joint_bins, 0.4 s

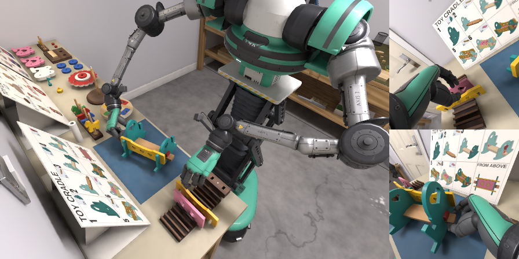R joints 56 55 -100 63 -6 41 120, 454 -256 45, -23 67 -70, 94 33 0, 11, tips 16 29 124, 16 65 125, 7 45 62, -10 43 56, -22 42 51. L joints 56 44 -95 116 4 -74 94, 435 92 118, 20 1 -98, -98 -5 -20, 18, tips 15 -31 125, 23 -63 126, 7 -63 125, -10 -40 66, -21 -39 60. Torso joints 389. Base. Camera 721 341 747, -52 -46 -72, -71 71 6

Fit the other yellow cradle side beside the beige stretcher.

129 129 128 129 128 128 128 0 128 128 128 128 128 128 128 128 128 128 128 128 128 128 128 120 143 120 118 108 156 134 48 128 128 128 128 128 128 128 128 128 128 128 128 128 128 128 127 128 128 128
